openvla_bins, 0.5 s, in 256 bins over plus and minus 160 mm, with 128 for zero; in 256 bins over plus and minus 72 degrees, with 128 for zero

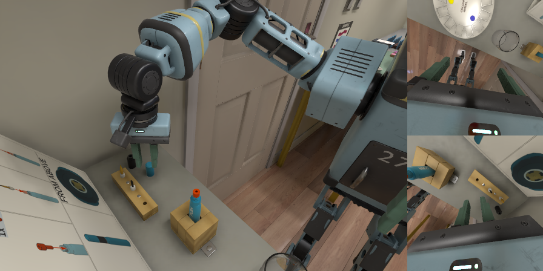R -132 60 538, -6 78 62, -100 -2 -7, 24. L 285 137 273, -8 78 62, -80 -42 43, 110. Base. Camera 547, 7 -78 -62

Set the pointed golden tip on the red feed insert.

62 131 186 128 123 125 56 128 128 128 128 128 128 255 128 128 128
